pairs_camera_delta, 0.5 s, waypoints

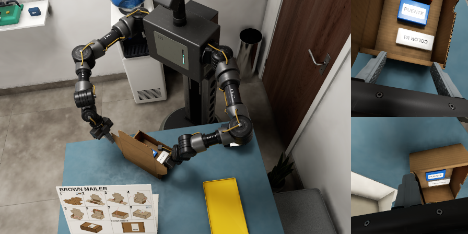R -332 123 1543, 39 70 60, 55 -70 46, 0. L -36 219 1523, -30 29 91, 55 -73 41, 80. Base. Camera 1489, -7 -53 -84

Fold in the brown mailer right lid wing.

R: position x=+60 y=-19 z=+7 rotation rx=-11.5 ry=-8.3 rz=+6.5 | L: position x=+1 y=+9 z=+15 rotation rx=-0.6 ry=+0.9 rz=-0.4 | base forward=+0 left=+0 turn_left=-0.1
